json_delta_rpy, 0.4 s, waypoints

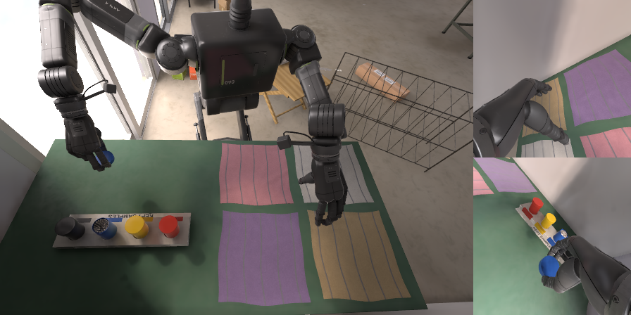R 290 -475 950, 0 0 -100, 100 9 0, 41, tips 15 18 124, 24 74 125, 6 75 125, -10 43 56, -22 42 51. L 575 59 987, 0 0 -100, -100 0 0, 96, tips 15 12 123, 21 -106 124, 4 -106 125, -13 -107 122, -28 -104 102. Base. Camera 739 -220 1529, -52 19 -83, 26 96 6

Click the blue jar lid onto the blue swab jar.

{"right": {"position": {"x": 160.7, "y": -15.3, "z": 1.6}, "rotation": {"roll": 0.5, "pitch": 0.0, "yaw": -11.6}, "grip": 0.28, "thumb": {"thumb_x": 4.0, "thumb_y": 38.8, "thumb_z": -13.2}, "index": {"index_x": -2.8, "index_y": -21.2, "index_z": -5.3}, "middle": {"middle_x": -0.4, "middle_y": -19.3, "middle_z": -6.3}, "ring": {"ring_x": -0.1, "ring_y": 0.2, "ring_z": -0.3}, "little": {"little_x": 0.7, "little_y": -0.8, "little_z": 0.8}}, "left": {"position": {"x": 1.7, "y": -0.2, "z": -0.9}, "rotation": {"roll": 0.0, "pitch": 0.1, "yaw": 0.0}}}
